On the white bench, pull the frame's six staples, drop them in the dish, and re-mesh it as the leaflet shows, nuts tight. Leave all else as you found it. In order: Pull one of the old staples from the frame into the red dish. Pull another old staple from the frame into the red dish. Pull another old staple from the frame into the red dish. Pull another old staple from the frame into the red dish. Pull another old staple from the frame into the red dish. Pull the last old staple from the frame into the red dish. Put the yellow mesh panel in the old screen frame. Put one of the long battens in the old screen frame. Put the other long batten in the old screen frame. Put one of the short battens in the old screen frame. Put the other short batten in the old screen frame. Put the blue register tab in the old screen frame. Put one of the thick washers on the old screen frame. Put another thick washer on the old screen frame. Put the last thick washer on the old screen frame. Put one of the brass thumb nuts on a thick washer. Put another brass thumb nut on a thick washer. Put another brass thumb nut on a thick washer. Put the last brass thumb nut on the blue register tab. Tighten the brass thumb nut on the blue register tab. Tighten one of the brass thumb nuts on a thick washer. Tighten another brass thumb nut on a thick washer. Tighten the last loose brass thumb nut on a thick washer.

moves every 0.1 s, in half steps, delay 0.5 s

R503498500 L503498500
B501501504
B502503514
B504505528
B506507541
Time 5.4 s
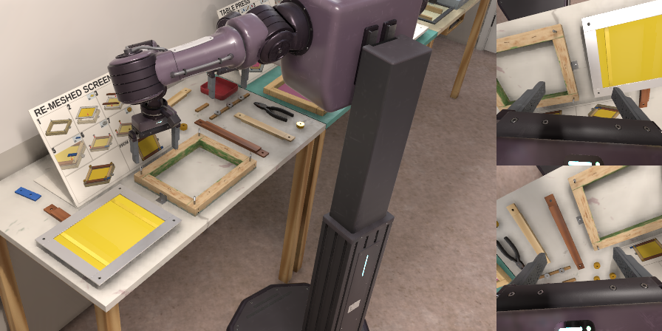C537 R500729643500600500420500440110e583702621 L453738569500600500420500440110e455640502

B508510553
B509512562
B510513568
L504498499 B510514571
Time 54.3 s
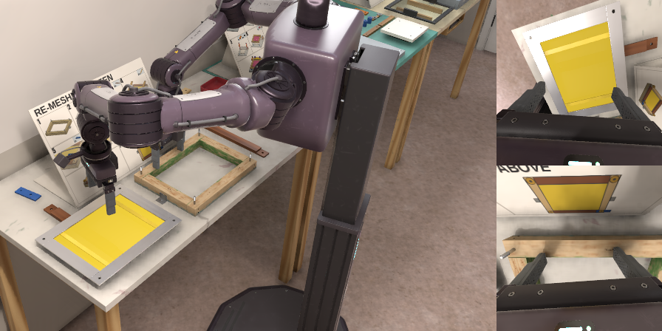C537 R456774613497600499553502585110e501669661 L424743527500600500445500584110e458644468

R488504458492488526500
R491504466490490518500
R494504477489494509500
R503502491492494503500
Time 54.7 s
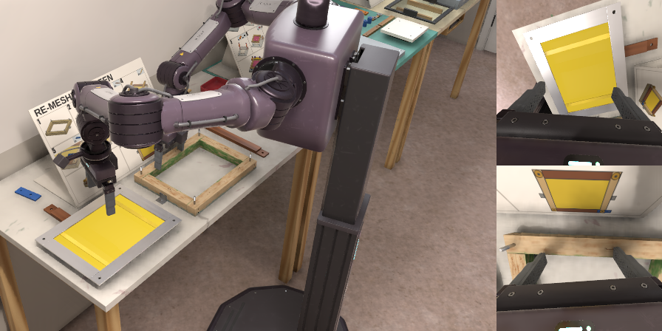C537 R457773613487599506548502588110e502668662 L424743527500600500445500584110e459644468

R509500503494494500500
R509490506494498497500
R507480507493502493460
R509474523491504486460
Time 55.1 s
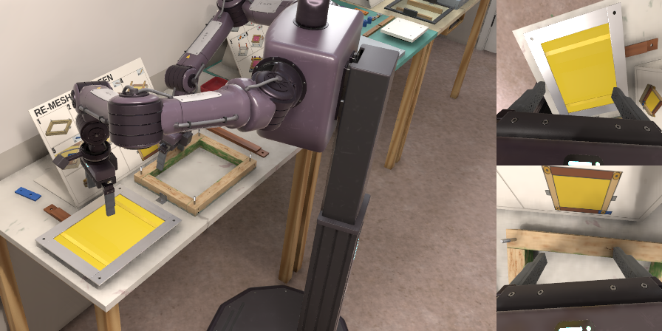C537 R457773613479597509544501590110e502668663 L424743526500600500445500584110e459644468

R515474542490506479460
R516482549491506477500
R515492548494504480500
R509496528497502489460
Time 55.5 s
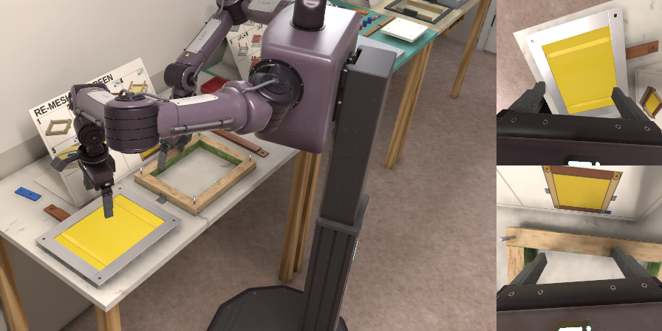C537 R458771613483598506543502590110e504666665 L423743525500600500445500584110e459644467

R503498508497502497460
R503498500500500500461
R504500501501500501470
hold
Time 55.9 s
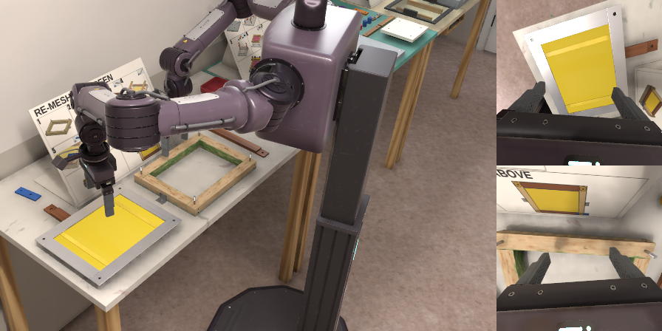C537 R461768624499600500547500588083e508664670 L423743526500600500445500584110e459644468

R501500501500500500500
hold
R503500500
R503512500
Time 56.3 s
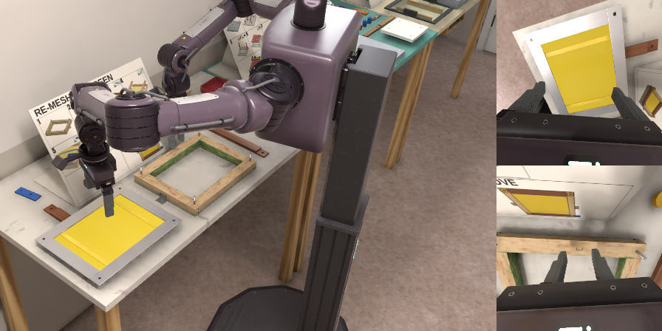C537 R461767625500600500548500588026e509663670 L423743526500600500445500584110e459644468

R504526501
R503528500
R501524501
R501514501
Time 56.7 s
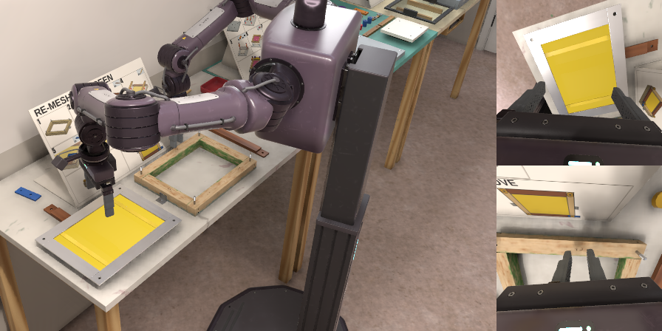C537 R461768625500600500548500588024e509664670 L423743526500600500445500584110e459644468

hold
hold
R503500500500500500476
hold
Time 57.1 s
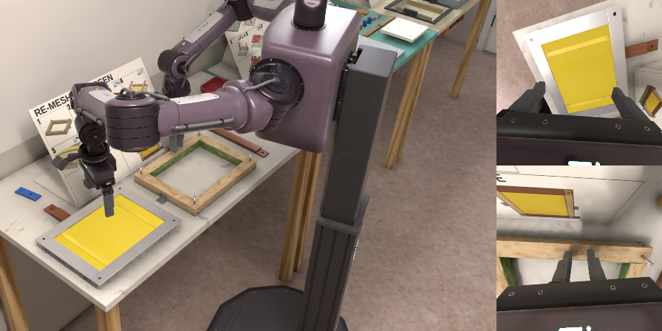C537 R461773625500600500548500588024e508667669 L423743526500600500445500584110e459644468

hold
hold
hold
hold
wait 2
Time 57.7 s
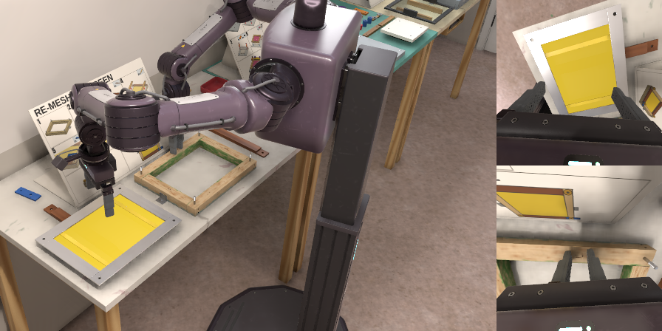C537 R461774625500600500548500588025e508667669 L423743526500600500445500584110e459644468

R503498500
R503494500
R503490500
R503484500e494484497
R503474500e497482500
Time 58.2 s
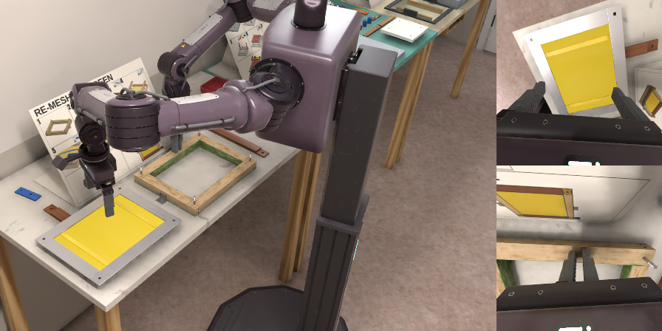C537 R461774625500600500548500588010e508667669 L423743526500600500445500584110e459644468

R503470500
R506464508
R516460524
R529466548
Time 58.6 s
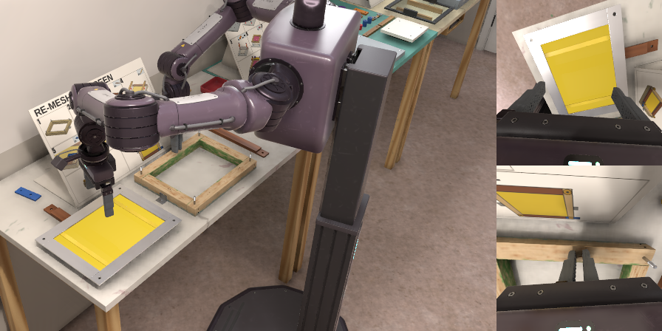C537 R461772625500600500548500588010e508665669 L423743526500600500445500584110e459644468

R545484572
R555496587
R559500591
R559500591e575486537
